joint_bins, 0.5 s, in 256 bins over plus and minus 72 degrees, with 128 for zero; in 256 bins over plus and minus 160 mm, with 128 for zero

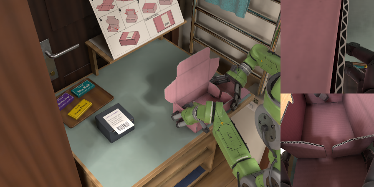R joints 19 1 54 21 97 -119 20, 517 -125 32, 4 87 -50, 100 -5 0, 126, tips 18 -83 142, 18 82 142, -18 79 144, -18 -81 143. L joints -20 -28 42 85 7 -65 -47, 547 73 36, 71 -9 -70, 0 99 -12, 16, tips 18 17 129, 18 -15 128, -18 -13 127, -18 14 128. Torso joints 714. Base. Camera -138 783 1140, 57 -42 -71, -62 -78 -4

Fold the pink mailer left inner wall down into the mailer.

128 128 128 128 128 128 128 255 128 128 128 128 128 128 128 128 128 128 128 128 130 127 129 129 135 129 127 40 129 139 133 128 117 133 128 115 135 128 142 136 128 128 128 128
